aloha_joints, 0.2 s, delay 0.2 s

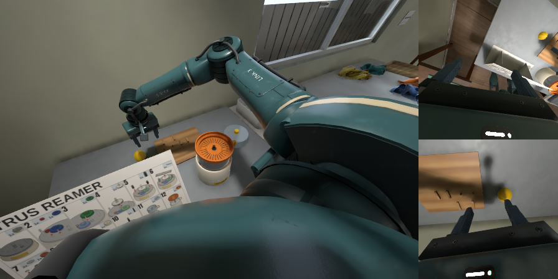R joints 96 24 -116 82 -91 61 -119, 560 -125 941, 20 0 -98, 4 100 1, 70. L joints 114 45 -86 72 -79 115 -149, 505 313 1252, 0 0 -100, 0 -100 0, 110. Torso joints 458. Base. Head -42 48. Camera 88 -53 1384, 50 -45 -74, -67 -74 0
[1.993, 0.785, -1.502, 1.265, -1.381, 2.007, -2.608, 1.00, 1.678, 0.423, -2.025, 1.423, -1.585, 1.070, -2.074, 0.63, 0.458, 0.000, 0.000, 0.000, -0.734, 0.838]

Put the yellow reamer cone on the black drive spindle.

[1.993, 0.785, -1.502, 1.265, -1.380, 2.007, -2.607, 1.00, 1.520, 0.166, -2.008, 1.023, -1.597, 1.015, -2.135, 0.63, 0.458, 0.000, 0.000, 0.000, -0.733, 0.838]
